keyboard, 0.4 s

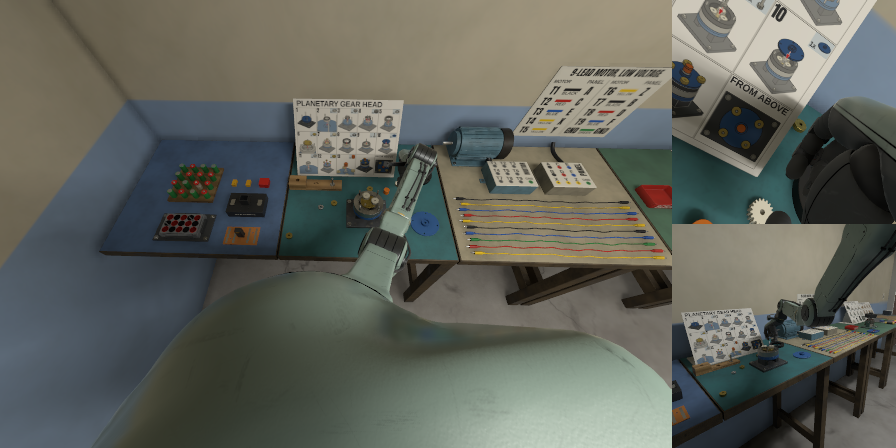R 259 765 678, 0 100 2, 17 -2 98, 20, tips 22 29 129, 22 84 131, 8 52 89, -14 48 80. Base. Camera 1712, 0 86 51, 100 0 0

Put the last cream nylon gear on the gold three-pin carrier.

> d10 f15 w8 e1 x1
